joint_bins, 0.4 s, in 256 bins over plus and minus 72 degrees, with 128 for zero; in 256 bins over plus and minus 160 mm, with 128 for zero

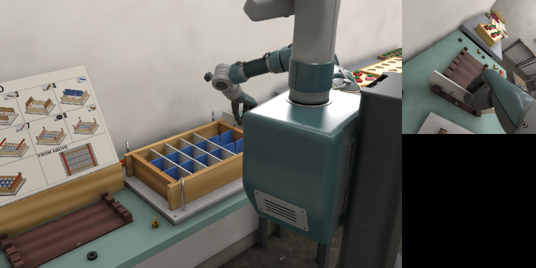R joints 101 58 -124 75 69 -86 121, 550 -501 43, 1 1 -100, -18 -98 -2, 0, tips 15 40 124, 19 53 124, 4 55 125, -10 40 66, -21 39 59. Torso joints 648. Base. Camera -253 630 660, 60 -67 -43, -76 -65 -3

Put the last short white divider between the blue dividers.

134 130 131 130 128 121 124 0 128 128 128 128 128 128 128 128 128 128 128 128 128 128 128 128 128 128 128
